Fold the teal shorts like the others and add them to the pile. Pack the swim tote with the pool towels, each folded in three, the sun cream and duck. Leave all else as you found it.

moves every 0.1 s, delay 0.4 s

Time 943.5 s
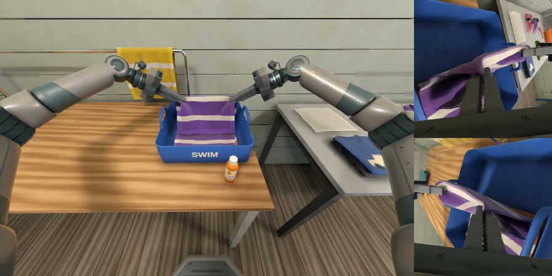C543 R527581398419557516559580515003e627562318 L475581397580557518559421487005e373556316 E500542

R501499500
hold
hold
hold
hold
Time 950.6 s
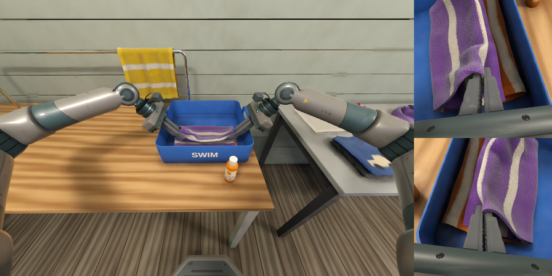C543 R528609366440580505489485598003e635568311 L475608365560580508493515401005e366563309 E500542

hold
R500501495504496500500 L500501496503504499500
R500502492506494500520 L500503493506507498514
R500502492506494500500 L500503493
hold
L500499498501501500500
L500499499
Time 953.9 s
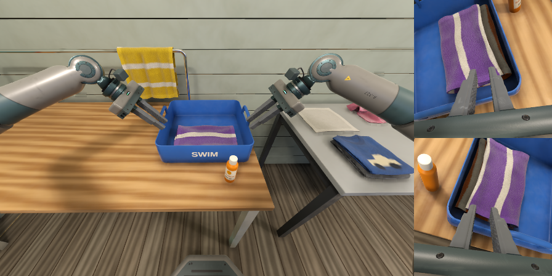C543 R543585363437577508488481597026e645558301 L458585361563577510492519402022e355554297 E500542

R497476507494515507500 L485476507494485493500
R497478507494515507504 L483478507495485493504
R497480507494515507500 L482480507495485493500
R496482508495514507500 L481482508495486493500
R495483511497514507500 L480483510497486493500
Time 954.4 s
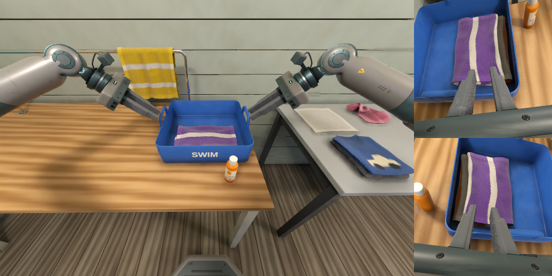C543 R542575365432572515512490599026e646555299 L453575363567572518516510402026e351552291 E500542

R492484515500513506503 L479484514500487494503
R488485520502512506500 L476485520503488494500
R482485525504512506500 L474485525504488495500
R477486531504512506500 L471486531504488494500
R473487536504512506503 L470487535504488495503e499500498
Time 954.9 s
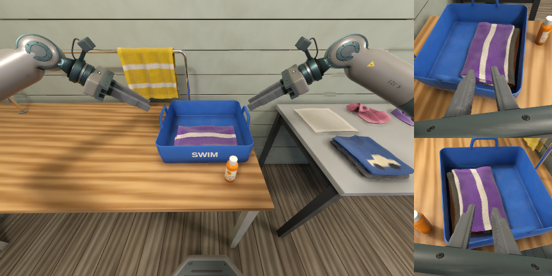C543 R540567369429566525533500594033e647553299 L445567367570566528537501407033e348551285 E500542

R469487540504512506500 L467488541504488494500e500500500
R465488544504512506500 L465488545504488495500
R462489547504512506500 L463488548504488494500
R460490550504512506503e462493534 L463489550504488495503
R460492550504511505500 L463492550504488495500
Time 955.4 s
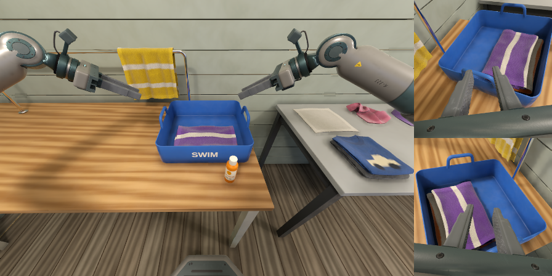C543 R532562382430559540549499587036e640551306 L433562380568558544553501415036e346552282 E500542

R463492547504511505500 L466493547504489495500
R470494538503509504500 L472495538503491496500
R477496529503507503500 L479496529502493497500
R487497517502504502500 L488496517
L495497507
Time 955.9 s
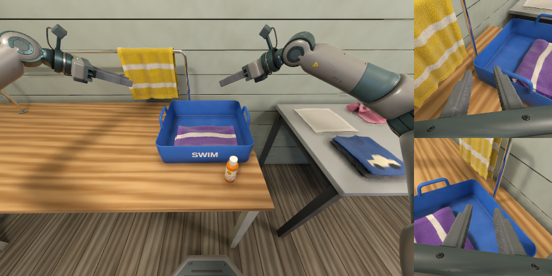C543 R515558403433551554563500578039e625549320 L417558401564550558567500425039e349553286 E500542

hold
hold
hold
hold
hold
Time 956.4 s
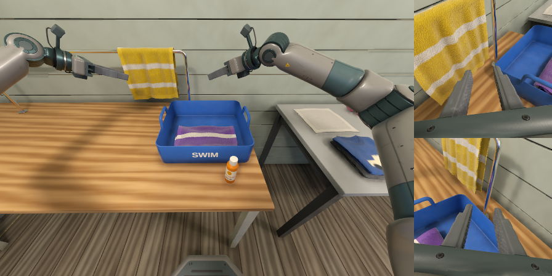C543 R507557412436547561569500573039e618549324 L410557411562547563572499430039e351554289 E500542

L502498499
R502499499 L502498500
hold
hold
L502499499
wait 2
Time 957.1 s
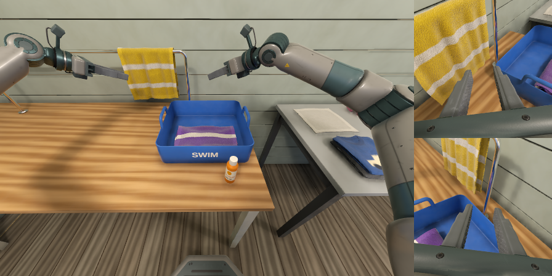C543 R508557413436547561569500573039e618549324 L410557411561547564572500431039e351554290 E500542

B501504500
B505514500
B511529501
B516543501
R494501501 B519552502
B521555502
B520552502
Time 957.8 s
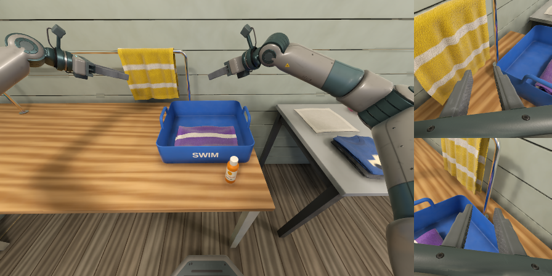C543 R507557413436547561569500573039e614549326 L410556411561547564572500431039e347554291 E500542

B516544501
B511531501
B506516501
hold
hold
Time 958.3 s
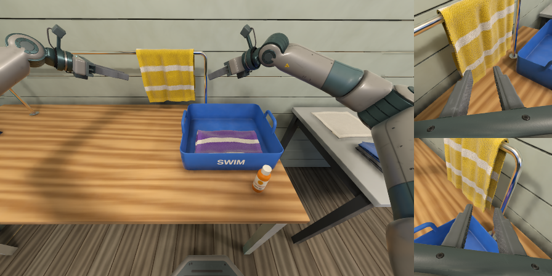C543 R508557413436547561569500573039e617549325 L410558411562547563572499431039e350554290 E500542

hold
hold
hold
hold
hold
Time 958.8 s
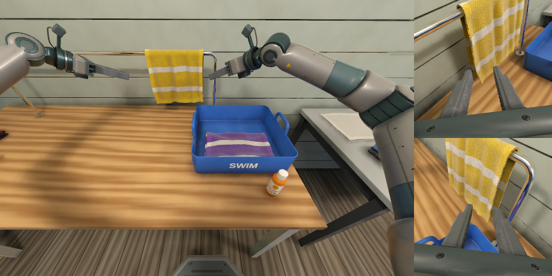C543 R508557413436547561569500572039e618549324 L411556411561547564572500431039e350554290 E500542

hold
E503497
E513487
E525475
E527473
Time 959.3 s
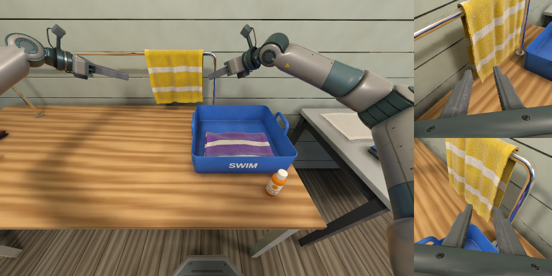C543 R508557413436547561569500573039e618549324 L410557411561547564572500431039e351554290 E500542

L501499499
hold
hold
hold
hold
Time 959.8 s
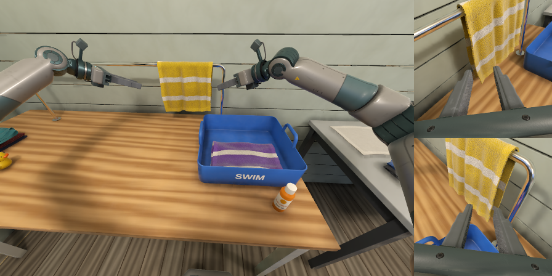C538 R523559411441547566575500566039e626551313 L426559418567547558566500425039e356556302 E505537

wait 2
R498499503500501500500 L504499503
R496500509 L507500508
R492500517500502500500 L511501515
R490501523500503500500 L515502520
R488502525501504500500 L517502523
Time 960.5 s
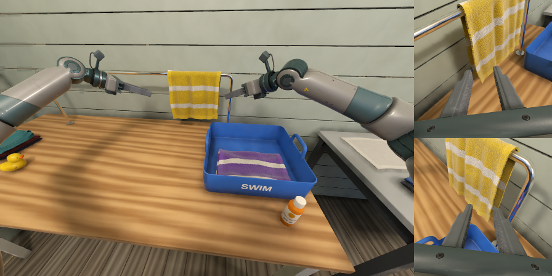C537 R527559411443547567576500565039e627551311 L430559419568547557564500423039e358556305 E506536

R488502525501505500500 L519503523
R489502525501504500500 L519503522
R490501525500504500500 L520503521
R490502524 L521503521
R489503523 L522503520
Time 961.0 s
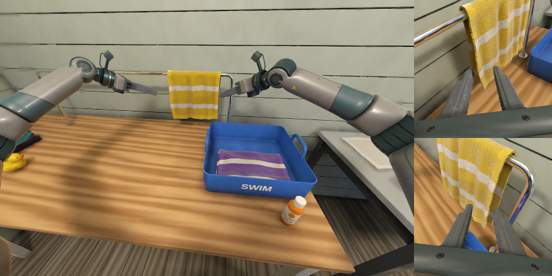C537 R522560420446547570579500561039e619551317 L436561428568547556564499423039e365556313 E506536

R490503522 L521503519e524499520
R492503519 L519503516e522496519
R494502515 L516502512
R496501510 L512500508
R498500505 L508500504
